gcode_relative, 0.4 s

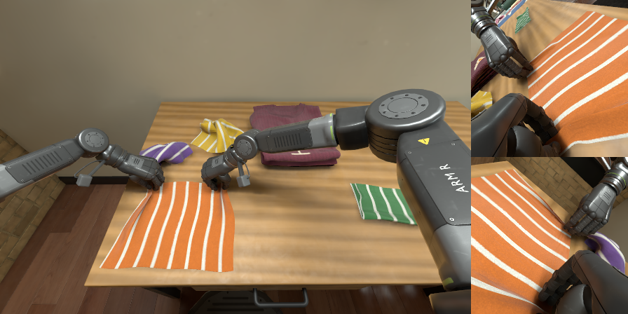R 463 68 815, 1 1 -100, 1 100 1, 15, tips 15 17 124, 21 46 124, 4 49 125, -13 49 122, -28 50 110. L 463 281 814, 1 0 -100, 1 100 0, 3, tips 15 -37 123, 21 -56 124, 4 -55 124, -13 -52 122, -27 -54 110. Base. Head 0 46. Camera 120 2 1373, 65 0 -76, 0 -100 0

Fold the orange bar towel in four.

T1 G91 G1 X0.1 Y-0.3 Z0.0 A0.0 B0.0 C0.0 S0.0
T1 M100 (thumb) 1.5 18.7 -5.5
T1 M100 (index) -0.8 -10.1 -4.4
T1 M100 (middle) 0.3 -7.8 -2.4
T2 G91 G1 X0.0 Y0.0 Z0.0 A0.0 B0.0 C0.0 S0.0
T2 M100 (thumb) 0.5 -2.9 -1.6
T2 M100 (index) 0.0 2.0 -0.2
T2 M100 (middle) 0.3 1.1 -0.3
